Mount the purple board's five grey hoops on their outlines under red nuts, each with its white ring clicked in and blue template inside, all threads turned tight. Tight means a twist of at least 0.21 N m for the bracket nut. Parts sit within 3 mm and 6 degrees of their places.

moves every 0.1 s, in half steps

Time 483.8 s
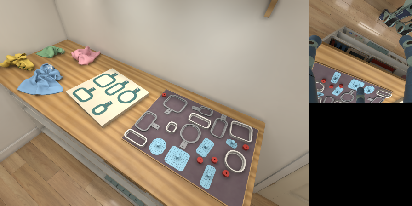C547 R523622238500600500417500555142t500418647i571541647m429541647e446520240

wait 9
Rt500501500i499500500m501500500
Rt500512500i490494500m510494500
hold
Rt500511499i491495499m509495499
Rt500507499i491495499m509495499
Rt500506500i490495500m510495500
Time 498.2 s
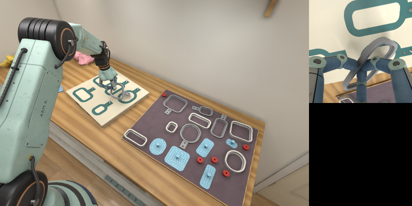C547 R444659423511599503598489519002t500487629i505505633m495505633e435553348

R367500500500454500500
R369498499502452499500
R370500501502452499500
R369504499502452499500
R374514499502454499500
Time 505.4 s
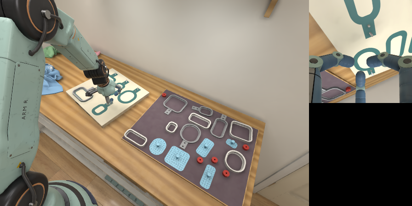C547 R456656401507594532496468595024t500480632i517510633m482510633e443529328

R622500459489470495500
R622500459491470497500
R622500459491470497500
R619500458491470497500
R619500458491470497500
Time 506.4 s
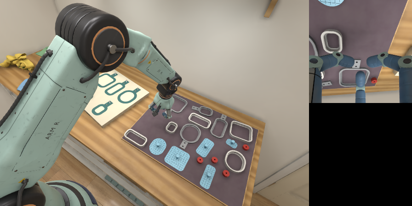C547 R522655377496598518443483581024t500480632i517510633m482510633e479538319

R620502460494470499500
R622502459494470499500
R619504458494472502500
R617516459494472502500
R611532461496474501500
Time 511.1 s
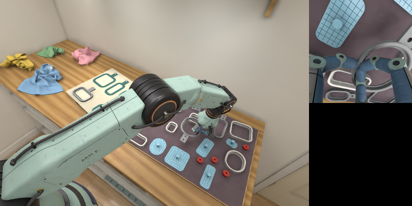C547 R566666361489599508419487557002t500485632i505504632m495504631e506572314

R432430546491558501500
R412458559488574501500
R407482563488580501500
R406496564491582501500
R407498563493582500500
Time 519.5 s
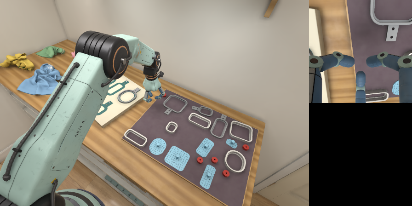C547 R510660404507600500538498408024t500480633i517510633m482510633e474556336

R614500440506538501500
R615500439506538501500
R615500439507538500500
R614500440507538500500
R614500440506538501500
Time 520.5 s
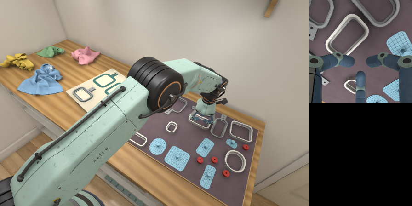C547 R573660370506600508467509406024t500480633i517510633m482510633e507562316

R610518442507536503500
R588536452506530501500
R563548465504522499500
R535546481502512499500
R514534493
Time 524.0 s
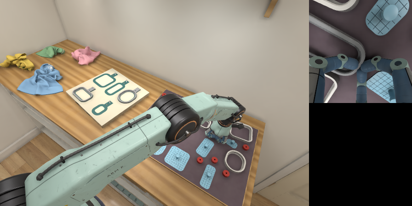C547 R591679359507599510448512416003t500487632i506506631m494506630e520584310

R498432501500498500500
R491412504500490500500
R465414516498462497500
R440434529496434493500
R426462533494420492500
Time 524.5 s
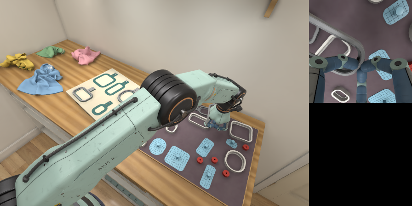C547 R582660364507599510481512402003t500487632i506506631m494506630e514566311

R423484536493414493500
R424496534493414493500
R426500533494416495500
R423500533494416495500
R424498534496414493500
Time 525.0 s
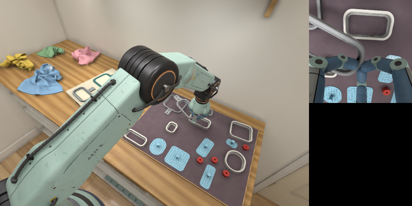C547 R560659373506599509559504419003t500487632i506506631m494506630e503555316

R424498534496414493500
R421500534494416492500
R424500534494416492500
R424500534494414495500
R421500534494414495500
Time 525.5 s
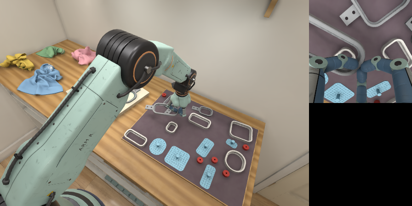C547 R539659383507599509599495489003t500487632i506506631m494506630e492549321

R421500534494414495500
R424498534494416495500
R424500534494416495500
R424500534496414493500
R421500534496414493500
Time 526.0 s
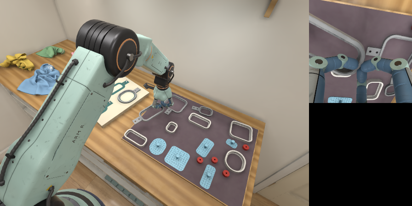C547 R518659392506599509575489565003t500487632i506506631m494506630e481546326

R421500534494414495500
R424500534494416495500
R424500534494416495500
R423498533494414495500
R421498534494414495500
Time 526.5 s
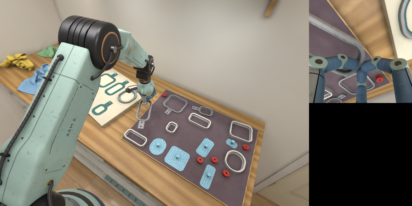C547 R497659402506600508503492600003t500487632i505506631m494506630e471546331

R423500536495416496500
R424502534495414496500
R424502534496414493500
R423500533496416493500
R423498533496416493500i482487480m517487481
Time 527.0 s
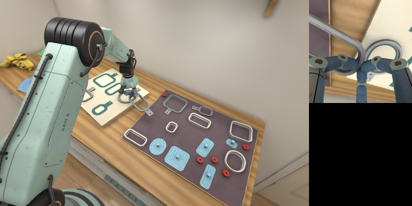C547 R476659412506600507429499571003t500487632i505506631m494506630e460548336

R423500533494414495500
R424500534495414496500
R424500534497416495500
R424500534496416493500
R424500534494414495500
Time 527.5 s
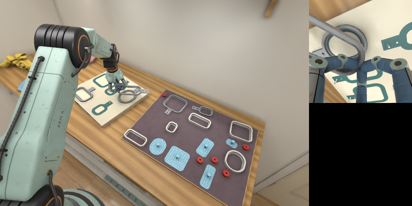C547 R454659421506600507400506496003t500487632i505506631m494506630e449554341

R424502534495414496500
R421506534497414495500
R425514532497418495500
R439534527498432497500
R456550520498450497500
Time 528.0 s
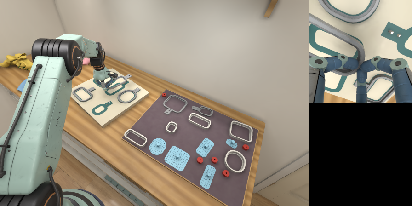C547 R435664430505600506429508430003t500487632i505506631m494506630e439565347

R478548510499474498500
R492536503
R500518500
hold
hold
hold
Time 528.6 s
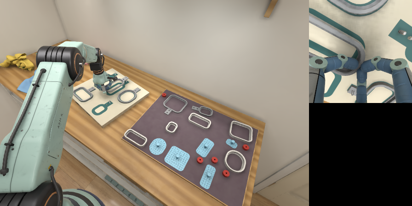C547 R434670431505600506434508426003t500487632i505506631m494506630e437572349

R499504503499498503500
R499508506496498505500
hold
R501504502
R500508500
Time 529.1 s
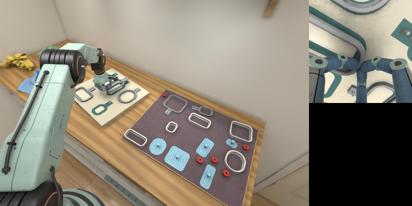C547 R434672431503600504434505425003t500487632i505506631m494506630e438575350

R500516500
R500520500
R500518500
R500514500
R500512500
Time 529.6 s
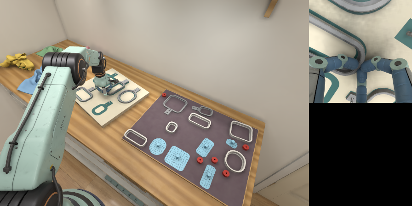C547 R433676431503600504434505425003t500487632i505506631m494506630e438577350

hold
R500502500
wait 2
Rt500509494i490493491m510493491
Rt500500501i499500500m501500500
Rt500498500i502501500m498501500
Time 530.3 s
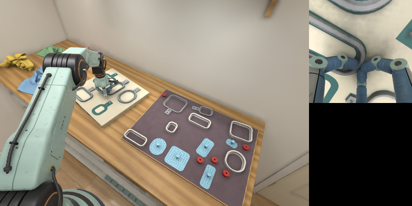C547 R433677431503600504434505425004t500487632i506506631m494506631e438578351

Rt500496500i504502500m496502500
Rt500492500i508504500m492504500
Rt500492500i509503501m492503501
Rt500497500m493502501
Rm495501501
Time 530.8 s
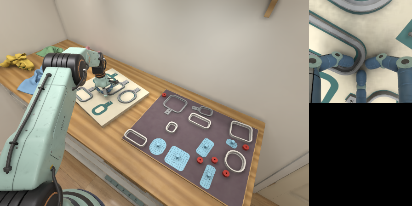C547 R433677431503600504434505425022t500478632i515510632m486510631e438578351

R498502497498502501500i502500501m497500501
R492502488495500503500
R484502480495500503500
R475504471i501500500
R467506462498500501500t500505498
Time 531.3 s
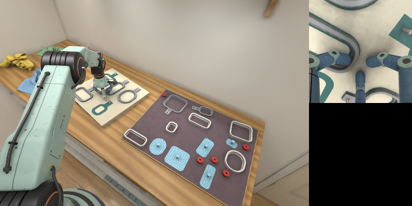C547 R431677428501600503433503425030t500471635i517510633m483510632e437575350

R461510454t500512496
R458512449t500520493
R456516445t500530490
R454518447t500539485
R461516454t500539483
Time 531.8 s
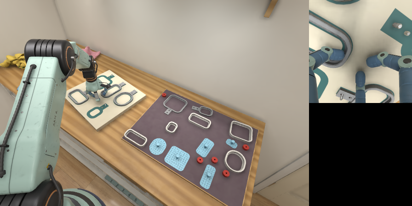C547 R423676419502600505434505425033t500466638i517510632m483510632e433565346

R473512467t500533482
Rt500525484
hold
Rt500512490i501500501
R493502493t500509492m500500501
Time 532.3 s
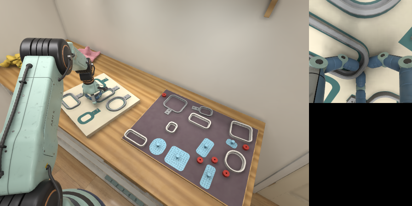C547 R420678416501600502434502425018t500489629i517511632m483510632e432565346

R493500493t500502494i506502501m495502501
R497498495t500500496i507503501m494503501
R498498497t500498497i507503501m493503501
R499498498t500497499i505502500m495503500
Rt500495501m498501500
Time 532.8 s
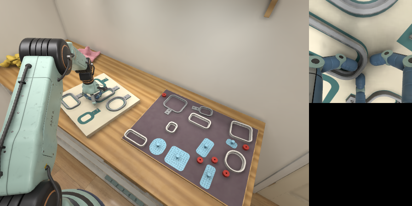C547 R420677416501600502434502425030t500485627i524513633m477513633e432564346

Rt500494502i499500500m501500500
Rt500492505m502499500
Rt500494505i497499500
Rt500496504
R500492500t500498502
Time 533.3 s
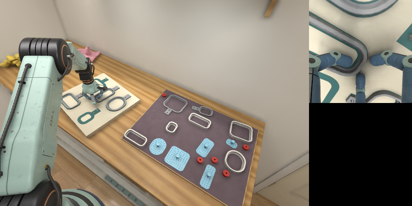C547 R420677416501600502434502425034t500476632i522513633m478513633e432564346

R500476500
R504454499t500504500i496498500m505497500
R514432500
R543430500500504500500t500501499i498499499m502499499
R584448496501508497500t500507496i490494494m509495494
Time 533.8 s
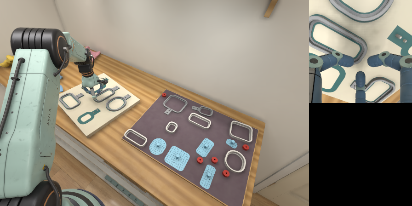C547 R425664416501600502433502426026t500479632i519511632m482511633e435555342

R613472496501510497500t500502498i496497497m505497497
R623488496501510497500t500508496i488493493m512493493
R625498495502510496500t500497502i503502503m497501503
R624500493502510496500t500497503i505503504m495503504
R624500493502510496500
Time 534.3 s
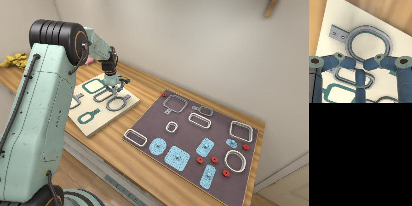C547 R458660414504600504426505433017t500481631i514508630m487508630e451551339

R625500495502510496500
R622500495502510496500
R624502493502510496500
R624502493502510496500
R624500493502510496500
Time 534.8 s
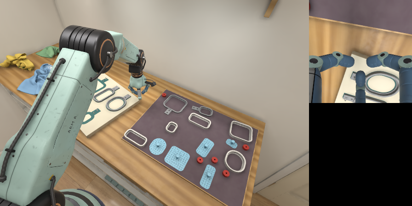C547 R492660412507600505420508440024t500480633i517510632m483510633e467554338

R624504493502510496500
R620514496502510496500
R605528494502510496500
R582542495502508496500
R551546497
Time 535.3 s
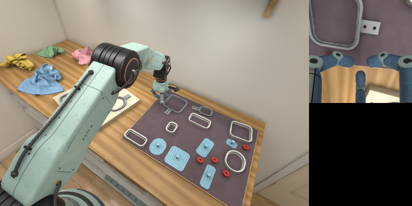C547 R522666410509599506415511448024t500480633i517510632m483510633e482565337

R523538499
R507524500
R501510502
R500502500
hold
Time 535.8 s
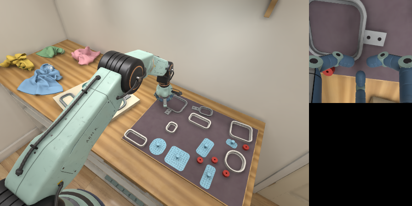C547 R525671410510599506415512448024t500480633i517510632m483510633e484570338

hold
R501510504
R500522507
R500534507500498500500
R499534506
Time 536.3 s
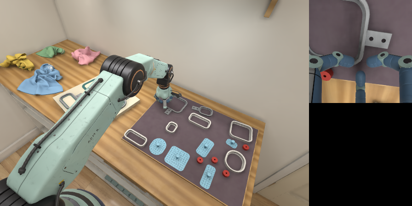C547 R526677411510599506416512447024t500480633i517510632m483510633e484574339

R499532503
R500524500
R500518500
R500512500
R500506500
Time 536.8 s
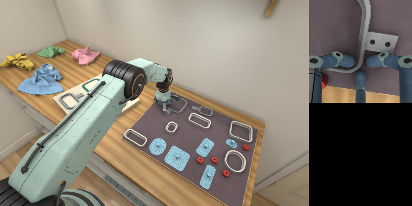C547 R525682412510599506416512447024t500480633i518510632m483510632e484578340

Rt500506500i496498500m504498500
hold
hold
Rt500504500i496498501m504498501
Rt500499500i496498501m504498501
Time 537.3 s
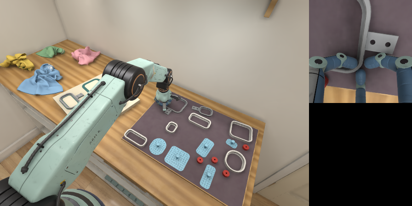C547 R526682412510599507416512448013t500486633i513508633m487508633e484578340

Ri496498500m504497500
Ri495497500m504497500
Ri495497500m505497500
Rm501500500
Ri495497500m499501500
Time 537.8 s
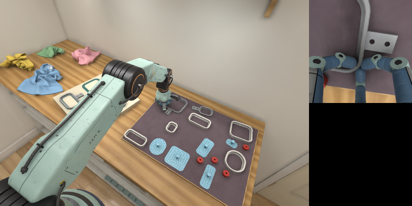C547 R525682412510599506416512447007t500484633i508505633m492505633e484578340

Rt500504498i496498497m504498497
Rt500511494i488493490m513492490
Rt500517488i482489481m521488481
Rt500517487i480487478m521487478
Rt500518488m521486479
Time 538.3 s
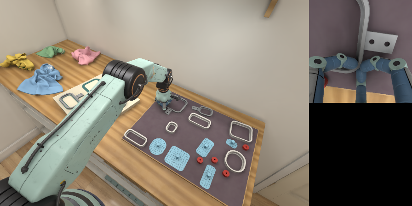C547 R525682412510599506416512448003t500486632i505505631m494505631e484578340

Ri481486479
Rt500517487
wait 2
R500486500
R500466500
R501438502
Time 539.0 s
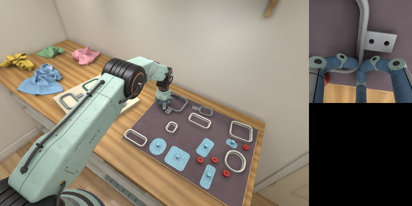C547 R525678412510599506416512448003t500486632i505505632m494505632e484576340

R500424500
R500432500
R500454500m520485478
R500476500
hold
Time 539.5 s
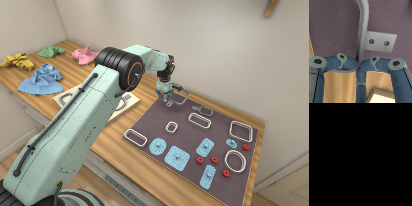C547 R525664411510599506416512447003t500486632i505505632m494505632e483566337

hold
hold
Ri482485479 B500501500
B500505500
B500511500
B500516500
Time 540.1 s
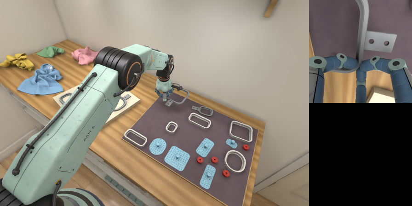C547 R524664412510599506416512448003t500486632i505505632m494505632e481567338

B500521500
B499525500
B499529500
B500532500
B500534500
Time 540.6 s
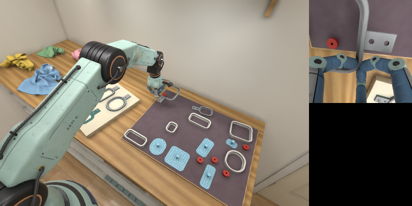C547 R511663420510599506416512447003t500486632i505505632m494505632e469567346

B499535500
B499536500
B500535500
B500534500
B499532500
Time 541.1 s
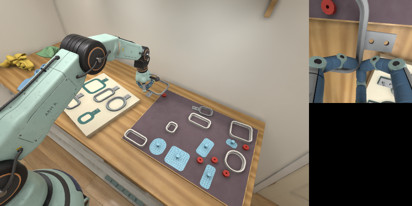C547 R494664430510599506416512447003t500486632i505505632m494505632e452567356

B499529500
B500525500
Ri483484479m520484477 B500520500
B500515500
B500511500
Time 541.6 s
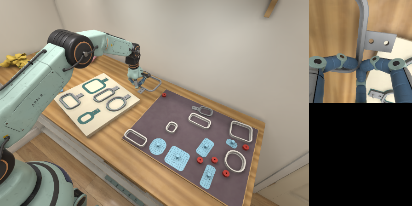C547 R483664437510599506416512447003t500486632i505504632m494505632e441567362

R502500499
hold
hold
hold
hold
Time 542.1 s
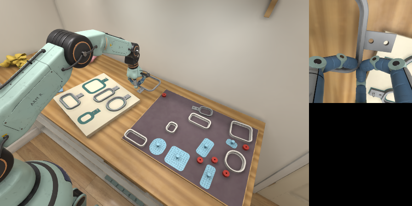C547 R483664437510599506416512448003t500486632i505504632m494505632e440567363

R498498501500502500500
R496488501500508500500
R489476502501518502500
R478476507503536505500i484484480m519484478
R468482510503554508500
